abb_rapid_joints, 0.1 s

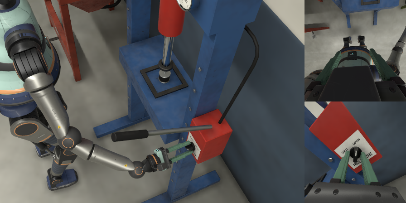R joints 5 39 13 46 -25 43 -78, 516 -584 50, 100 1 0, 1 -70 -71, 30. L joints 159 -2 -108 63 -20 107 -115, 282 -36 542, 0 0 -100, 0 -100 0, 80. Torso joints 390. Camera 39 -1100 1367, 28 49 -83, 90 -43 5
T_ROB_R: MoveAbsJ [5.3,38.8,12.7,45.8,-24.8,42.9,-78.1], vmax, fine, tool0;
T_ROB_R: g_MoveTo 29.9;
T_ROB_L: MoveAbsJ [158.9,-2.2,-108.0,62.9,-20.3,107.2,-115.3], vmax, fine, tool0;
T_ROB_L: g_MoveTo 80.0;
Set_torso [389.9];

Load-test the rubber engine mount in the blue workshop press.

T_ROB_R: MoveAbsJ [5.4,38.8,12.7,45.7,-24.8,43.0,-78.1], vmax, fine, tool0;
T_ROB_R: g_MoveTo 0.0;
